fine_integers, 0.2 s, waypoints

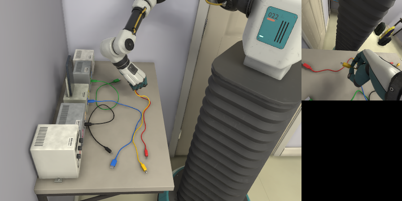R 182 -434 68, -21 -18 -96, -28 95 -11, 0, tips 18 38 106, 19 55 107, 6 44 65, -10 42 57, -22 41 52. Base. Camera 895 160 786, -62 -44 -65, -64 77 9
18215,-43397,6778,3956,-28665,2160,0,1757,3814,10556,1878,5470,10742,642,4437,6522,-990,4245,5739,-2176,4141,5228,0,0,0

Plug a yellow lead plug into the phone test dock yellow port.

21352,-39208,7934,-612,-28622,2027,0,1777,4093,10412,1890,5148,10581,639,4453,6446,-998,4267,5728,-2146,4147,5231,18,-12,3
